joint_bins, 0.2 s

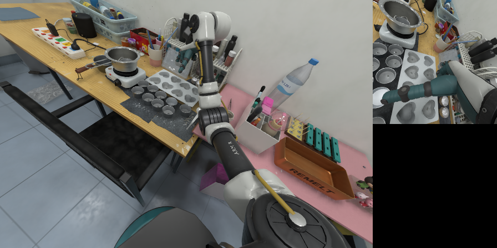R joints 78 32 82 29 -108 -2, 654 -443 120, -8 2 -100, 100 -5 -8, 96, tips 95 -23 82, 20 42 63, 5 135 116, -12 103 123, -21 37 55. Torso joints 91. Base. Head -38 36. Camera 230 -58 430, 39 -49 -78, -57 -79 21

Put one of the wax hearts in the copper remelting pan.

123 137 137 139 128 131 254 128 128 128 128 128 128 128 128 128 128 128 128 128 128 128 128 128 128 128 128 128
